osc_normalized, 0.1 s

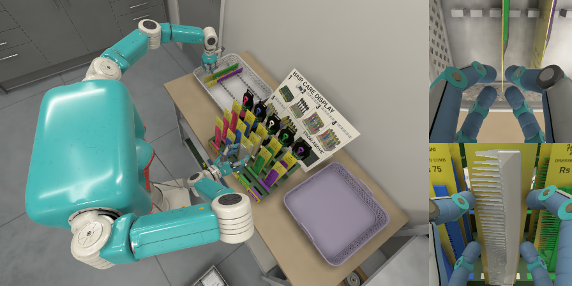R 490 -36 209, 90 43 -5, 27 -65 -71, 61, tips 0 -38 123, 38 0 123, 0 37 123, -37 0 123. L 495 566 92, 0 0 -100, 91 -41 0, 16, tips 0 15 123, 14 0 123, 0 -14 123, -15 0 123. Base. Camera 276 -353 981, 14 44 -89, 97 -23 4

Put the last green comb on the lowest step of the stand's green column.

[-0.004, -0.005, -0.007, -0.004, 0.020, 0.000, 0.26, 0.000, 0.000, 0.000, 0.000, 0.000, 0.000, 0.000, 0.000, 0.000, 0.000, 0.000, 0.000, -0.003, -0.005, -0.012, 0.000, 0.000, 0.000, 0.75, 0.000, 0.000, 0.000, 0.000, 0.000, 0.000, 0.000, 0.000, 0.000, 0.000, 0.000, 0.000, 0.000, 0.000, 0.000]
